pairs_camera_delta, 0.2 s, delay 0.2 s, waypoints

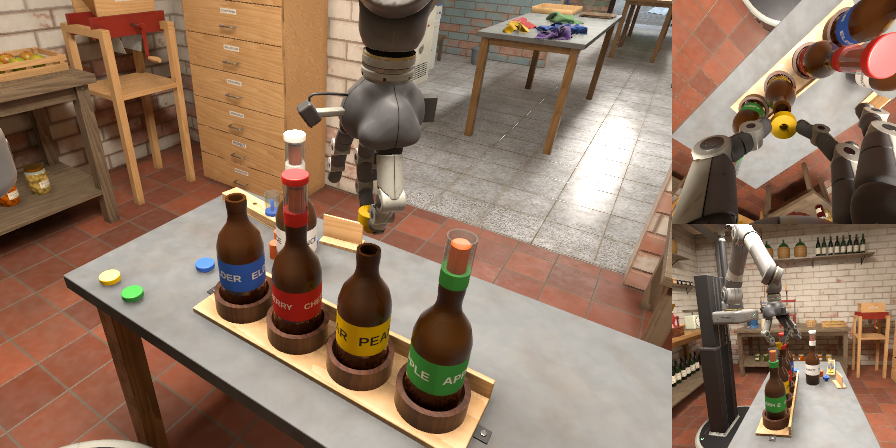R 49 -24 633, -5 82 57, -22 -56 80, 30, tips 0 -28 175, 30 101 174, 0 26 178, -30 100 174. Camera 612, 3 -85 -52

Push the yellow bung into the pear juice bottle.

position x=+1 y=+11 z=+6 rotation rx=+0.1 ry=+0.2 rz=-0.6 grip=-14 thumb thumb_x=+0 thumb_y=+31 thumb_z=-14 index index_x=+0 index_y=-5 index_z=+2 middle middle_x=+0 middle_y=-47 middle_z=-26 ring ring_x=+0 ring_y=-4 ring_z=+2
